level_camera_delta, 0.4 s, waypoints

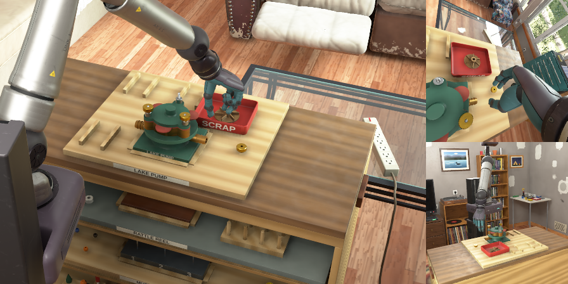R 49 969 1438, -7 100 -6, 81 9 58, 33, tips 15 23 125, 24 71 125, 6 71 125, -9 40 66, -21 39 60. Camera 1107, 2 60 80, 100 -3 0

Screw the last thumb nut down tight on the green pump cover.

R561573494501460501499t500500500i500500501m500499500r500500500l500500499
